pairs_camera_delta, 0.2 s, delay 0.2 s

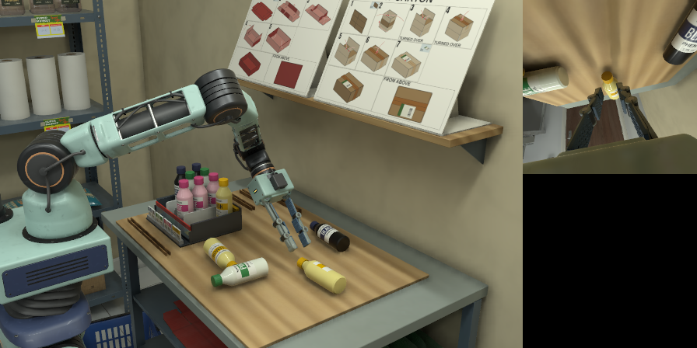R 88 164 1419, 42 86 -30, 80 -20 56, 32. Base. Camera 726, -1 -94 -34

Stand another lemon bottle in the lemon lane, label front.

position x=+7 y=+39 z=+2 rotation rx=+0.0 ry=-0.1 rz=+0.0 grip=+9 | base forward=+0 left=+0 turn_left=+0.0
